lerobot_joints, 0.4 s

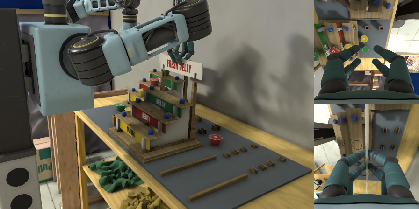R joints 111 14 -90 72 -67 102 -119, 483 -27 305, -8 2 -100, 100 -1 -8, 0, tips 19 -6 130, 19 8 130, -19 8 130, -19 -6 130. L joints 128 55 -104 113 -64 98 -123, 402 210 299, 0 0 -100, -100 0 0, 29, tips 18 23 131, 19 -23 131, -19 -22 131, -19 22 131. Torso joints 674. Base. Camera -164 -862 477, 53 79 -31, 84 -55 3
{"right_j1.pos": 111.1, "right_j2.pos": 14.3, "right_j3.pos": -90.2, "right_j4.pos": 72.3, "right_j5.pos": -67.2, "right_j6.pos": 101.8, "right_j7.pos": -118.7, "right_grip.pos": 0, "right_thumb_x.pos": 19.1, "right_thumb_y.pos": -5.5, "right_thumb_z.pos": 130.2, "right_index_x.pos": 18.6, "right_index_y.pos": 7.7, "right_index_z.pos": 130.4, "right_middle_x.pos": -18.6, "right_middle_y.pos": 7.7, "right_middle_z.pos": 130.1, "right_ring_x.pos": -18.6, "right_ring_y.pos": -5.6, "right_ring_z.pos": 130.2, "left_j1.pos": 127.6, "left_j2.pos": 55.5, "left_j3.pos": -103.7, "left_j4.pos": 113.3, "left_j5.pos": -63.8, "left_j6.pos": 98.2, "left_j7.pos": -122.7, "left_grip.pos": 26, "left_thumb_x.pos": 18.4, "left_thumb_y.pos": 22.5, "left_thumb_z.pos": 130.8, "left_index_x.pos": 18.6, "left_index_y.pos": -22.6, "left_index_z.pos": 131.2, "left_middle_x.pos": -18.6, "left_middle_y.pos": -22.3, "left_middle_z.pos": 131.1, "left_ring_x.pos": -18.6, "left_ring_y.pos": 22.2, "left_ring_z.pos": 130.7, "t1.pos": 674.1, "forward.pos": 0.0, "left.pos": 0.0, "turn_left.pos": 0.0}

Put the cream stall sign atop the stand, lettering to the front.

{"right_j1.pos": 110.4, "right_j2.pos": 15.4, "right_j3.pos": -90.0, "right_j4.pos": 74.2, "right_j5.pos": -67.3, "right_j6.pos": 100.4, "right_j7.pos": -118.1, "right_grip.pos": 0, "right_thumb_x.pos": 19.1, "right_thumb_y.pos": 17.5, "right_thumb_z.pos": 116.2, "right_index_x.pos": 17.6, "right_index_y.pos": -27.4, "right_index_z.pos": 105.4, "right_middle_x.pos": -19.6, "right_middle_y.pos": -25.2, "right_middle_z.pos": 105.1, "right_ring_x.pos": -18.6, "right_ring_y.pos": 27.8, "right_ring_z.pos": 104.4, "left_j1.pos": 127.6, "left_j2.pos": 55.4, "left_j3.pos": -103.7, "left_j4.pos": 113.3, "left_j5.pos": -63.8, "left_j6.pos": 98.2, "left_j7.pos": -122.7, "left_grip.pos": 26, "left_thumb_x.pos": 18.4, "left_thumb_y.pos": 22.4, "left_thumb_z.pos": 130.7, "left_index_x.pos": 18.6, "left_index_y.pos": -23.7, "left_index_z.pos": 131.2, "left_middle_x.pos": -18.6, "left_middle_y.pos": -22.2, "left_middle_z.pos": 131.0, "left_ring_x.pos": -18.6, "left_ring_y.pos": 21.7, "left_ring_z.pos": 130.7, "t1.pos": 674.0, "forward.pos": 0.1, "left.pos": 0.0, "turn_left.pos": 0.0}
